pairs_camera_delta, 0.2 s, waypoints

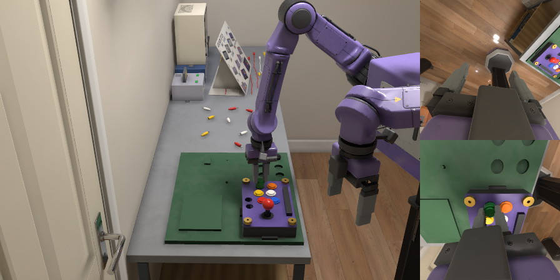R 167 125 1581, 2 87 49, 99 -9 11, 23. L 281 129 966, 2 87 49, -32 -46 83, 94. Base. Camera 982, -2 -87 -49

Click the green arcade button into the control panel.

R: position x=+0 y=+11 z=+6 rotation rx=+0.0 ry=+0.2 rz=-0.4 grip=-23 | L: position x=+0 y=-1 z=+0 | base forward=+0 left=+0 turn_left=+0.1
